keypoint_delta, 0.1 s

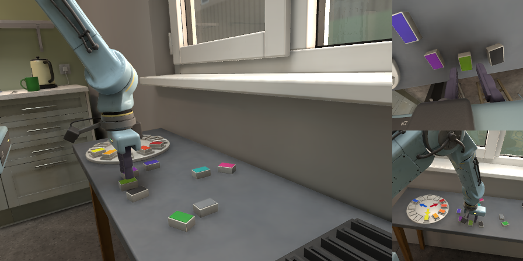R -168 204 541, -1 100 0, 47 0 -88, 32. Camera 245, -2 24 97, 100 7 0

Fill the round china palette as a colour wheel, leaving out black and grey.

R500500499501500501501500501
